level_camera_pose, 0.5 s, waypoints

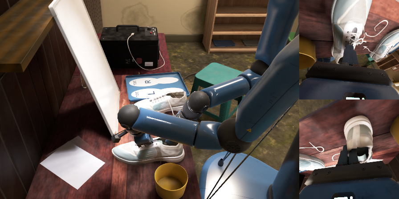R 89 768 759, -42 91 4, -13 -1 -99, 8. L 4 735 718, 28 88 38, -17 -35 92, 0. Base. Camera 825, 1 60 80, 100 -1 0
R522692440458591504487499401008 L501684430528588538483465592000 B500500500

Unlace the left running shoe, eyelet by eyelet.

R522693440458591504487499401000 L500682434528588539483465592000
